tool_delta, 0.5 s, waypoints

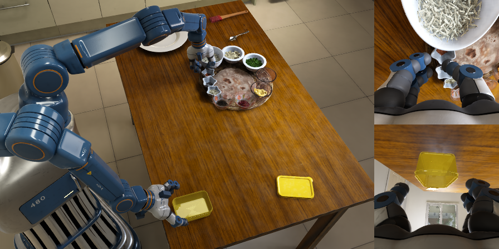R -27 1025 480, 69 70 21, -30 0 95, 95, tips 0 -60 116, 15 58 118, -15 58 118. L 73 1024 1115, 17 98 -2, 98 -17 -7, 16, tips 0 20 116, 15 -18 118, -15 -18 118. Camera 1851, 0 79 62, 100 -1 0

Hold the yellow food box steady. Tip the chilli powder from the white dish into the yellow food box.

R520499537t500500500i500500500m500500500 L506499533500500500499t500500501i500500500m500500500
